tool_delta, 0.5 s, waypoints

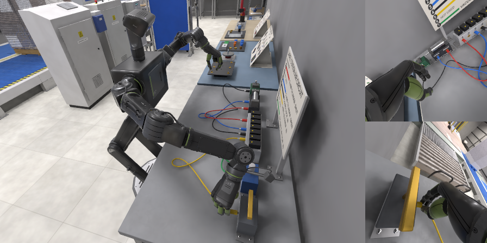R 107 693 360, -2 100 3, -60 1 -80, 0, tips 14 37 124, 24 53 126, 6 52 126, -10 40 62, -21 40 56. L 159 499 1176, 0 100 0, -97 0 24, 24, tips 14 -27 124, 24 -67 125, 6 -67 126, -10 -40 66, -21 -40 59. Base. Camera 749, -5 61 79, 100 8 0

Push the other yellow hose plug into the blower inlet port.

R511494498495505499500t508543474i492474487m497476484r500501495l500501496 L500497501500500500499t500500500m500500500r500500499l500500499 B500500500
